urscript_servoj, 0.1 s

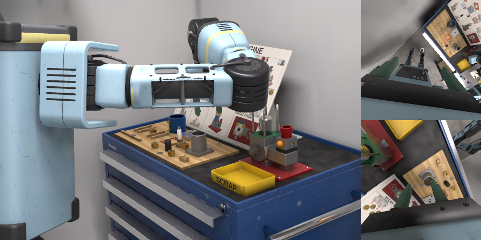R joints 86 73 -63 115 -88 104 6, 381 -386 138, 0 0 -100, -59 81 0, 49. L joints 163 -2 -116 58 -25 106 -126, 361 -10 478, 0 0 -100, 0 -100 0, 110. Torso joints 506. Base. Camera -997 -889 558, 88 37 -29, 37 -93 -6
servoj([1.5051, 1.2692, -1.1015, 2.0095, -1.5355, 1.8114, 0.1010]) # right
rq_move(142) # right
servoj([2.8436, -0.0319, -2.0333, 1.0162, -0.4337, 1.8437, -2.2034]) # left
rq_move(0) # left
set_torso([0.506])
set_base([0.000, 0.000, 0.0000])

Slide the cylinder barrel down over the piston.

servoj([1.4683, 1.2165, -1.1167, 2.0252, -1.5746, 1.7808, -0.1457]) # right
rq_move(135) # right
